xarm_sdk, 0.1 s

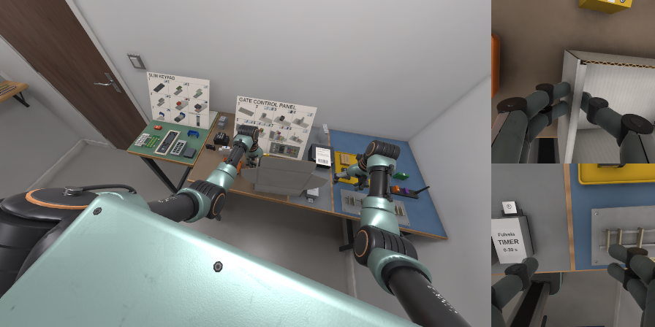R 597 -279 1030, 0 0 -100, 12 -99 0, 75, tips 0 -47 145, 12 45 146, -12 46 146. L 584 136 980, 5 -20 -98, 27 -94 21, 5, tips 0 12 145, 12 -10 146, -12 -11 146. Base. Camera 122 25 1695, 53 20 -83, 35 -94 0
right.set_servo_cartesian([596.8, -279.2, 1029.8, -179.8, 0.1, 6.7])
right.set_gripper_position(507)
right.move_thumb(0.0, -46.7, 145.0)
right.move_index(11.5, 45.5, 146.4)
right.move_middle(-11.5, 45.5, 146.4)
left.set_servo_cartesian([583.7, 136.2, 980.0, 168.1, 0.2, 16.1])
left.set_gripper_position(37)
left.move_thumb(0.0, 11.9, 145.1)
left.move_index(11.5, -10.0, 146.4)
left.move_middle(-11.5, -11.4, 146.4)
base.move(0.0, 0.0, 0.0)

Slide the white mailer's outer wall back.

right.set_servo_cartesian([596.9, -279.3, 1029.8, -179.8, 0.1, 6.7])
right.set_gripper_position(510)
right.move_thumb(0.0, -47.0, 145.0)
right.move_index(11.5, 45.9, 146.3)
right.move_middle(-11.5, 45.9, 146.4)
left.set_servo_cartesian([583.8, 135.7, 978.9, 167.9, 0.2, 16.2])
left.set_gripper_position(0)
left.move_thumb(0.0, -0.5, 139.8)
left.move_index(11.5, 0.1, 142.9)
left.move_middle(-11.5, -1.8, 143.2)
base.move(0.1, -0.2, 0.0)
